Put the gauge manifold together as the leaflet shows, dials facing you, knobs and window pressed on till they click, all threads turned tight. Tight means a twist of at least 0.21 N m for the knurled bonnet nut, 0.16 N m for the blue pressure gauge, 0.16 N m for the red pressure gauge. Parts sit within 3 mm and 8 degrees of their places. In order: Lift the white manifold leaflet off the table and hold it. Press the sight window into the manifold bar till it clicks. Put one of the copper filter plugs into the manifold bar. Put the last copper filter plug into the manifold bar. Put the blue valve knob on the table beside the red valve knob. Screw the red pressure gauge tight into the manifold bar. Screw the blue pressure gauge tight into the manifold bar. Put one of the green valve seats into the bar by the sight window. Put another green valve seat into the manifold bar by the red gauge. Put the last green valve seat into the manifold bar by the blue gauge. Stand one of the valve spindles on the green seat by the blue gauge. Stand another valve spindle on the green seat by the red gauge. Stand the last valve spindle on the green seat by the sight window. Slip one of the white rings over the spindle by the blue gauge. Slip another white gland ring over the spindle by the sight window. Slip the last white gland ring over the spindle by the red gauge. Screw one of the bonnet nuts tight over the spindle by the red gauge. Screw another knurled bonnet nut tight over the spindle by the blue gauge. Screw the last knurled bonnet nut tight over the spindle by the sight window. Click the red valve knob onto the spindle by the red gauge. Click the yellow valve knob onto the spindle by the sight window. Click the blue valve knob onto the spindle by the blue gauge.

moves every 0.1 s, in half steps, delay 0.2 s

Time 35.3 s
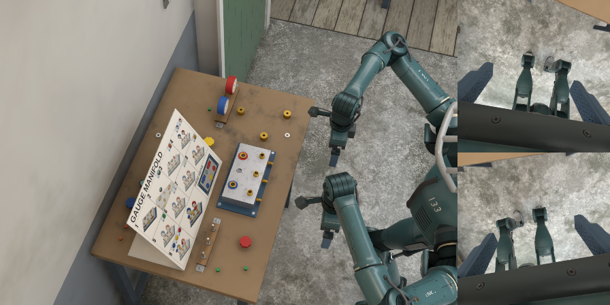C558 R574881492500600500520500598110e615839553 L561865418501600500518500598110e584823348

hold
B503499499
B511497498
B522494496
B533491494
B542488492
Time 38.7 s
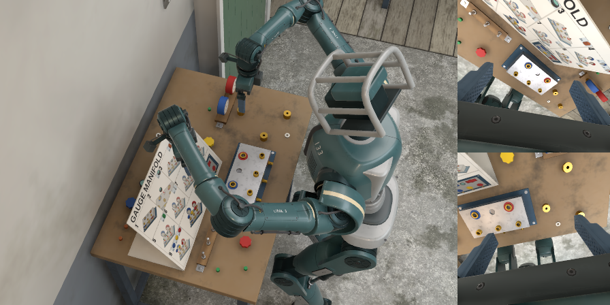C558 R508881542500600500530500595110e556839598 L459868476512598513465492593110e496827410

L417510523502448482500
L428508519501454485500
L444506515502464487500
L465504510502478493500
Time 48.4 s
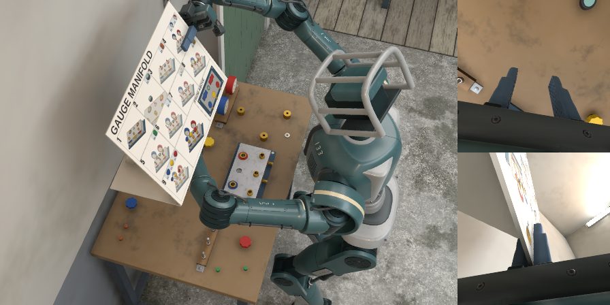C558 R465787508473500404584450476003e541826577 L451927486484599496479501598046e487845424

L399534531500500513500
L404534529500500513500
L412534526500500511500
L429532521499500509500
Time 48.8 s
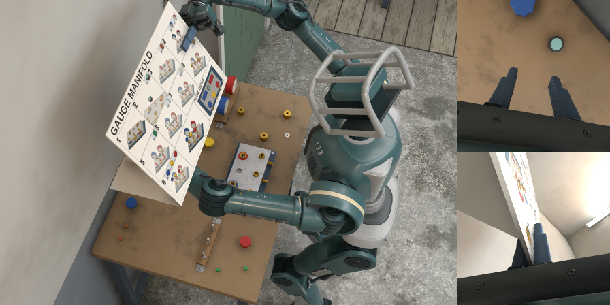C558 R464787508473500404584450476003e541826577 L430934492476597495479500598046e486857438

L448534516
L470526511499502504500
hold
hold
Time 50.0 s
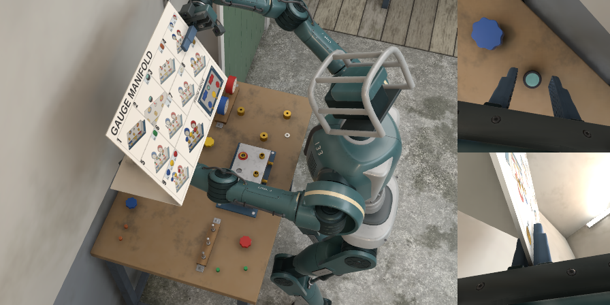C558 R464787508473500404584450476003e541826577 L419945495472596494480500598046e490871453

hold
hold
L499500498500500500460
L499500498500498500460
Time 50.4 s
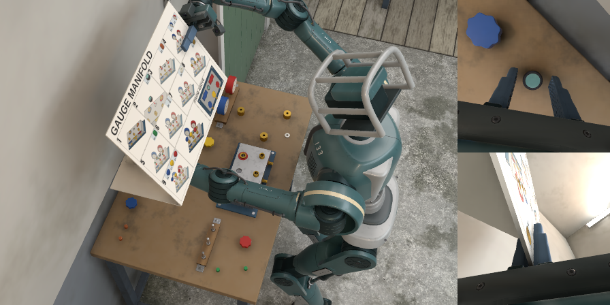C558 R464787508473500404584450476003e541826577 L419946496472596494480500598046e490872453

L500500500500498500461
L501500502500500500500
hold
hold
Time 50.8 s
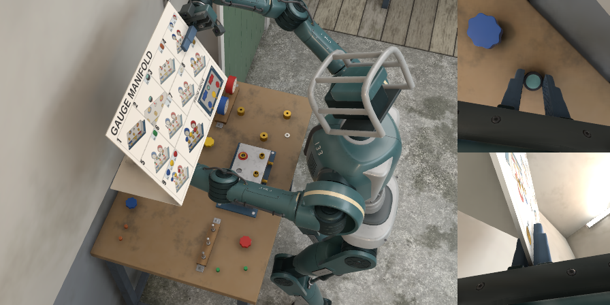C558 R464787508473500404584450476003e541826577 L419946496472596494479500598026e491872454

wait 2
L506480500
L518462502
L544460504
L570474507e486436448
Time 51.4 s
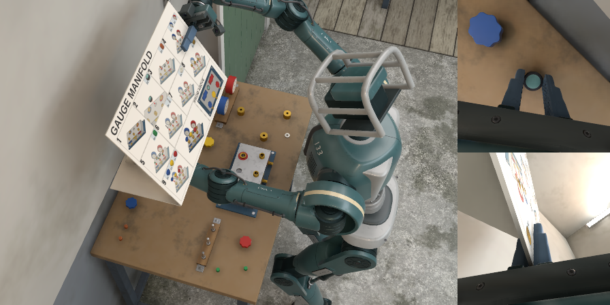C558 R464787508473500404584450476003e541826577 L420942496472596494480500598026e489868450

Re494506502 L587482508e491436455
L596484507
L602486507
L603486509
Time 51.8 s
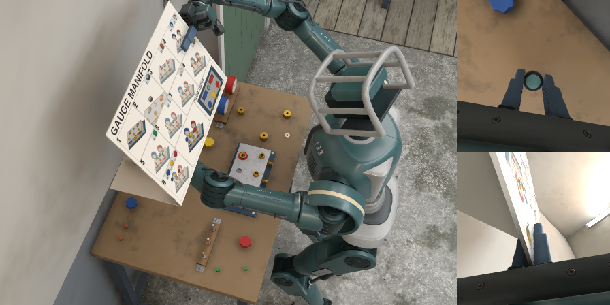C558 R464787508473500404584451476003e541827577 L438938497471596494480500598026e487855440

L601488509
L601488511
L603486511
L603486511e511466513
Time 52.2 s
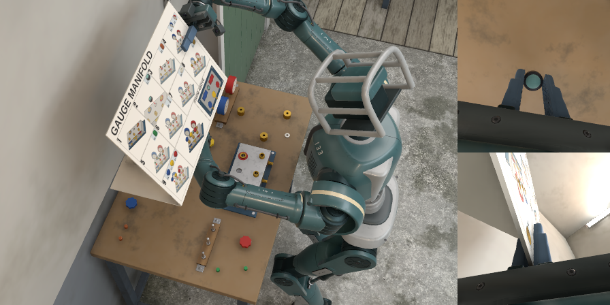C558 R464787508473500404584450476003e541827577 L459935499472596494479500598026e487847438

L603488509
L603488509
L603490511
L603492511
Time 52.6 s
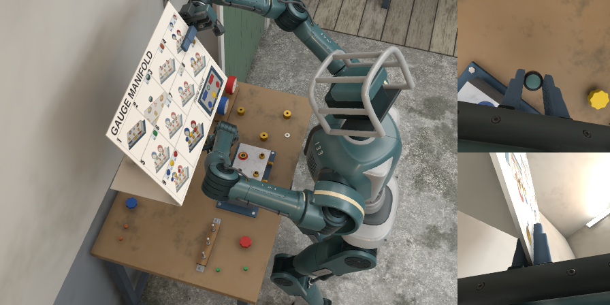C558 R464787508473500404584450476003e541827577 L481932501472596494479500598026e490840441

L584500509
L559512505
L533514503
L513508502
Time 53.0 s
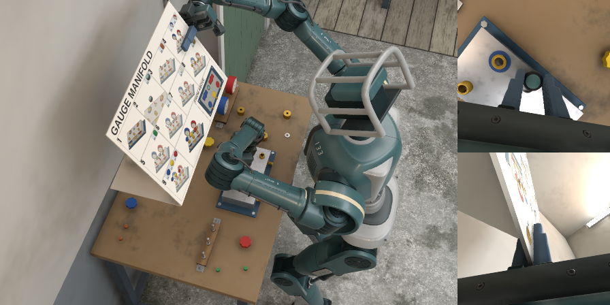C558 R465787508473500404584451476003e541827577 L499932503472596494479500598026e492839448

hold
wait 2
L499502498
L501506497
L502510499
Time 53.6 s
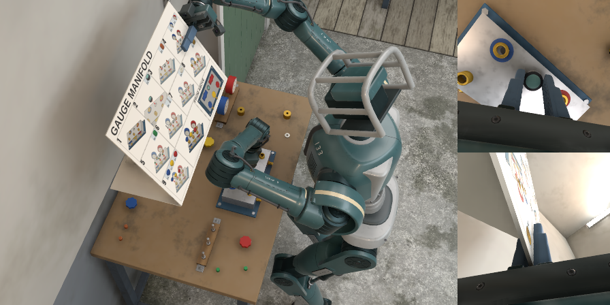C558 R464787508473500404584450476003e541827577 L501933503472596494479500598026e492840448

L502512499
L500508500
L500504500
hold
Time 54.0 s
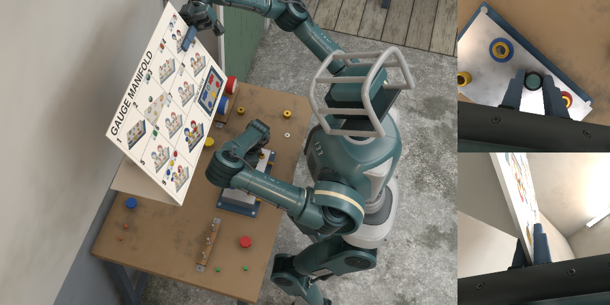C558 R465787508473500404584450476003e541827577 L501935503472596494479500598026e492841449

hold
L500504500
L500508500
L500512500
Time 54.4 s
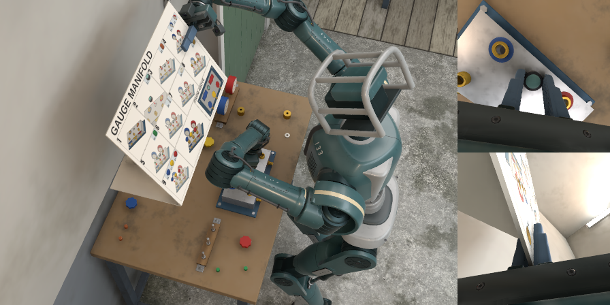C558 R465787508473500404584450476003e541827577 L501935503472596494479500598026e492841449

L500514500
L500514500
hold
L498510501
L498504501
L498500501
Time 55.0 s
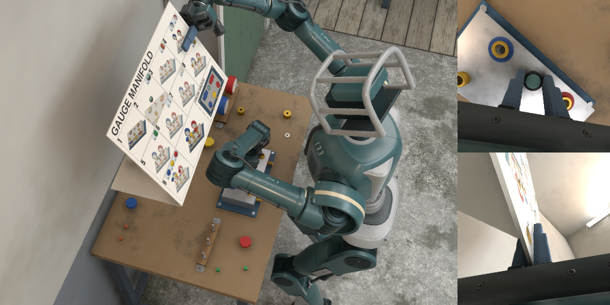C558 R465787508473500404584451476003e541827577 L501936503472596494479500598026e492841450

L500496500e503490501
L500494500
hold
hold
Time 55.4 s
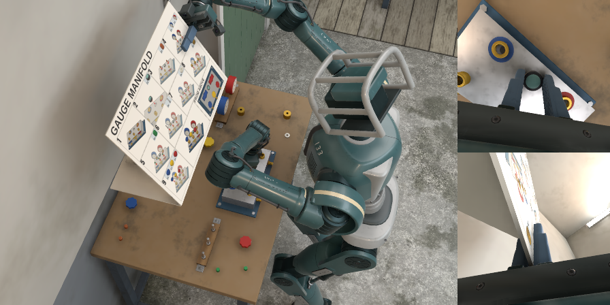C558 R464787508473500404584450476003e541826577 L501936503472596494479500598026e492840450

hold
L498494501501500502512
hold
hold
hold
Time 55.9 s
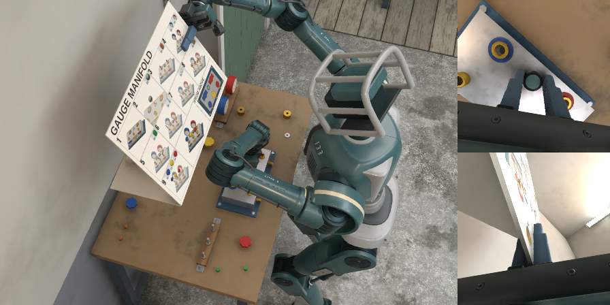C558 R464787508473500404584451476003e541826577 L501935503472596494479500598037e492840450

L494492496
L483478487
L459472474
L430482457
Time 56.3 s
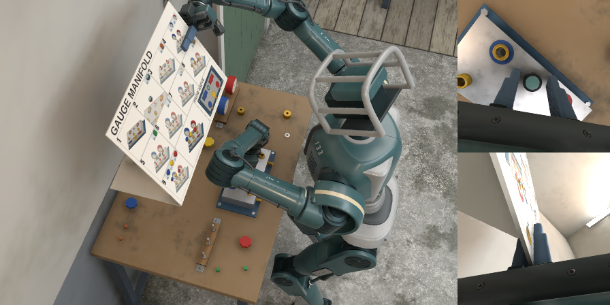C558 R464787508473500404584450476003e541826578 L499933502472596494479500598038e492838447

L409496447
L404502444
L406506444500500500490
L406508444
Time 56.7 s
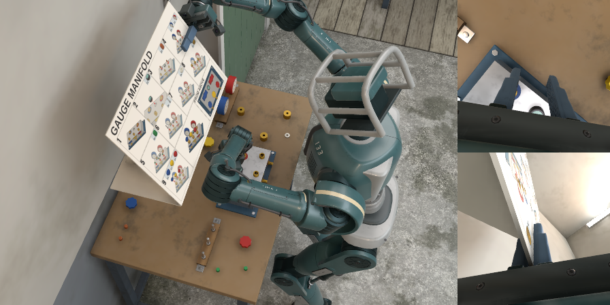C558 R464787508473500404583450476003e541826578 L482931492472596494479500598038e489838432

L407508446
L406508444e495530444
L406508444e496534446
L406508444
